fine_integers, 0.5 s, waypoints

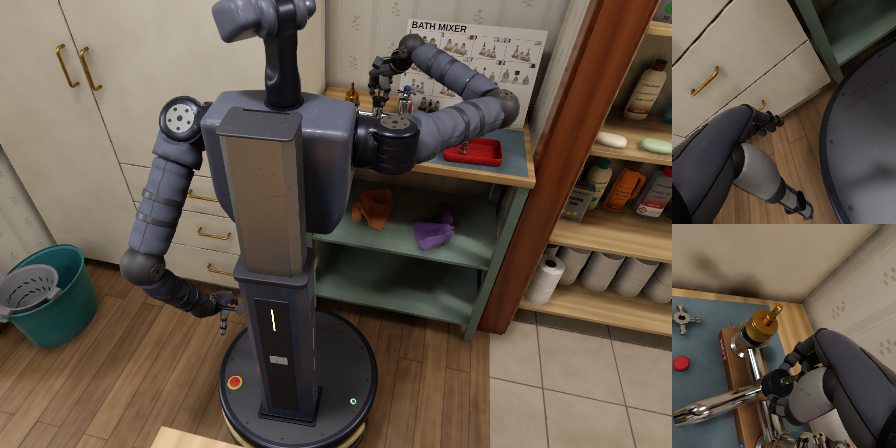R 565 -163 969, 0 0 -100, 73 68 0, 19, tips 16 22 124, 16 68 125, 6 44 68, -10 40 59, -21 40 53. L 68 242 409, 0 0 -100, -100 0 0, 96, tips 15 12 123, 21 -106 124, 4 -106 125, -13 -107 122, -28 -104 102. Base. Camera -770 -228 1673, 72 10 -68, 16 -99 1
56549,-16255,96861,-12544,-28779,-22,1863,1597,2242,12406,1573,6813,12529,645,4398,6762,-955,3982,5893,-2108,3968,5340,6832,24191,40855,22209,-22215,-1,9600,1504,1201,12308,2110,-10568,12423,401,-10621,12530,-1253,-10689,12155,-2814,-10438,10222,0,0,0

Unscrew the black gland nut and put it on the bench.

56517,-16244,96842,385,-31372,19,383,1556,3571,12150,1735,5434,12180,646,4402,6319,-1051,4157,5661,-2104,4063,5174,6832,24195,40855,22214,-22217,2,9600,1502,1196,12309,2111,-10564,12424,401,-10617,12530,-1255,-10692,12153,-2815,-10436,10223,-1,0,1
